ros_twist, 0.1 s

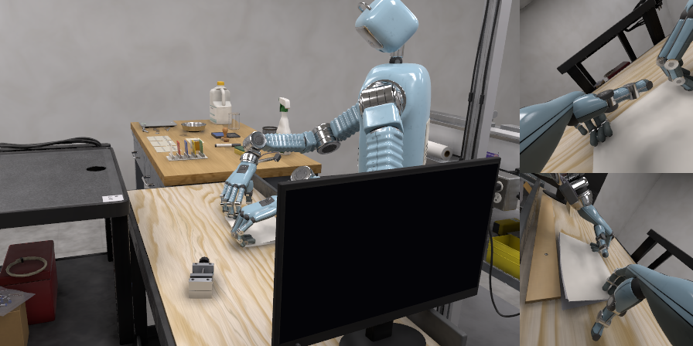R 455 114 23, -7 -11 -99, 0 99 -11, 81, tips 16 40 127, 25 137 127, 6 138 127, -11 139 122, -28 141 106. L 355 303 7, 7 -3 -100, -74 -67 -3, 4, tips 118 -58 67, 22 -78 114, 5 -78 113, -11 -77 110, -34 -114 107. Camera -169 1415 562, 39 -88 -27, -91 -41 3

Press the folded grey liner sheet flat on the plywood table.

right_twist: {linear: {x: 0.000, y: 0.000, z: 0.000}, angular: {x: 0.00, y: 0.00, z: 0.00}}
right_gripper: {position: 0.081}
right_thumb: {thumb_x: 0.000, thumb_y: 0.000, thumb_z: 0.000}
right_index: {index_x: 0.000, index_y: 0.000, index_z: 0.000}
right_middle: {middle_x: 0.000, middle_y: 0.000, middle_z: 0.000}
right_ring: {ring_x: 0.000, ring_y: 0.000, ring_z: 0.000}
right_little: {little_x: 0.000, little_y: 0.000, little_z: 0.000}
left_twist: {linear: {x: 0.000, y: 0.000, z: -0.019}, angular: {x: 0.00, y: 0.00, z: 0.00}}
left_gripper: {position: 0.006}
left_thumb: {thumb_x: 0.000, thumb_y: 0.000, thumb_z: 0.000}
left_index: {index_x: 0.000, index_y: 0.000, index_z: 0.000}
left_middle: {middle_x: 0.000, middle_y: 0.000, middle_z: 0.000}
left_ring: {ring_x: 0.000, ring_y: 0.000, ring_z: 0.000}
left_little: {little_x: 0.000, little_y: 0.000, little_z: 0.000}
